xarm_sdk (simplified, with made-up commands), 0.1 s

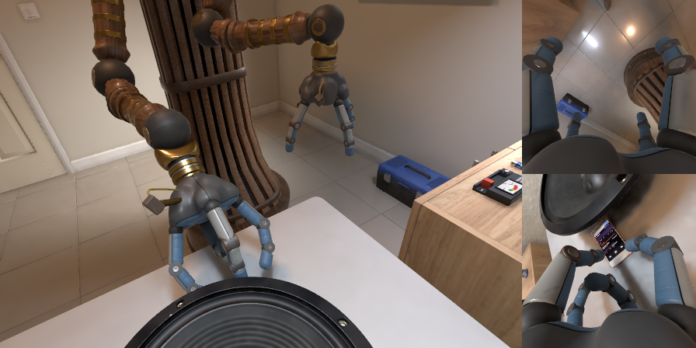R 858 -321 60, 77 3 -64, -64 -2 -77, 0, tips 0 -25 179, 52 0 179, 0 -26 114, -52 0 179. L 580 87 75, 0 0 -100, 0 -100 0, 195, tips 0 110 179, 110 0 179, 0 -110 179, -110 0 179. Camera 1152 -404 460, -74 37 -56, 50 86 -8
right.set_servo_cartesian([858.1, -321.2, 59.9, -130.0, 0.2, -87.6])
right.set_gripper_position(0)
right.move_thumb(0.0, -24.9, 179.1)
right.move_index(52.1, 0.0, 179.1)
right.move_middle(0.0, -26.2, 113.6)
right.move_ring(-52.1, 0.0, 179.1)
left.set_servo_cartesian([580.4, 87.4, 74.8, -179.9, 0.1, 0.0])
left.set_gripper_position(850)
left.move_thumb(0.0, 109.7, 178.8)
left.move_index(109.8, 0.0, 178.8)
left.move_middle(0.0, -109.8, 178.8)
left.move_ring(-109.8, 0.0, 178.8)

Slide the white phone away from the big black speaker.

right.set_servo_cartesian([858.0, -321.2, 46.5, -130.0, 0.2, -87.6])
right.move_thumb(0.0, -25.2, 178.9)
right.move_index(52.1, 0.0, 179.2)
right.move_middle(0.0, -26.2, 113.3)
right.move_ring(-52.1, 0.0, 179.2)
left.set_servo_cartesian([580.3, 87.4, 61.1, -179.9, 0.1, 0.0])
